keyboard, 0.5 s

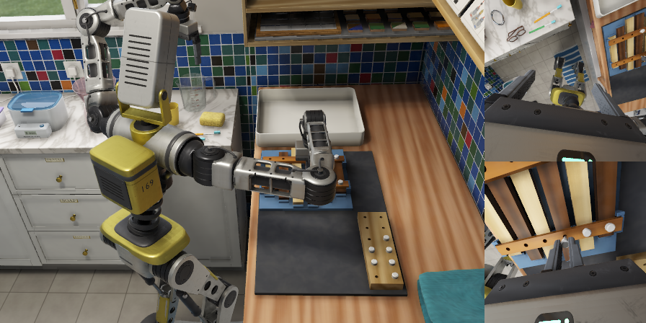R 170 1042 1295, 0 100 0, 100 0 -7, 14. L -228 705 1515, 0 100 0, 79 0 -62, 110. Base. Camera 1132, -3 60 80, 100 6 0

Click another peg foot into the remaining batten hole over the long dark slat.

R> f22 x14
